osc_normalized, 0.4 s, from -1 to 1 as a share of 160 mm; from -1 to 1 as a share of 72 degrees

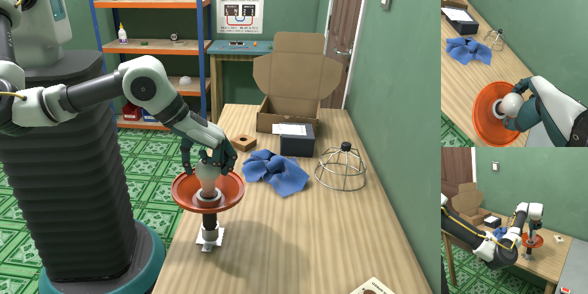R 494 -487 200, -1 -2 -100, 100 3 -1, 59, tips 15 10 125, 24 84 125, 6 84 125, -10 40 66, -21 39 60. Base. Camera 496 -1055 574, 4 87 -49, 100 -6 -1

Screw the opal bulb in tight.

[0.001, -0.007, -0.007, 0.002, 0.005, 0.495, -0.23, 0.000, 0.000, 0.000, 0.000, 0.000, 0.000, 0.000, 0.000, 0.000, 0.000, 0.000, 0.000, 0.000, 0.000, 0.000, 0.000, 0.000, 0.000]
